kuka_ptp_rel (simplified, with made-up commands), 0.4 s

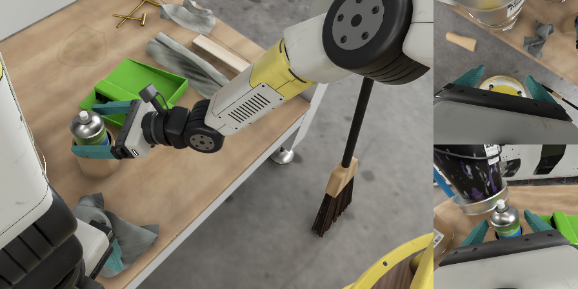R joints 35 114 26 43 -65 -36 -3, 805 -228 133, 90 22 -38, 23 -97 0, 95. L joints -13 62 -9 106 -6 14 15, 560 74 316, 0 0 -100, 0 -100 0, 110. Camera 410 107 825, 18 -51 -84, -90 -43 7

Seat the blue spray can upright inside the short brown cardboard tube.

R: PTP_REL {A1 10.11, A2 -8.09, A3 0.02, A4 23.01, A5 6.62, A6 -5.43, A7 -16.24}
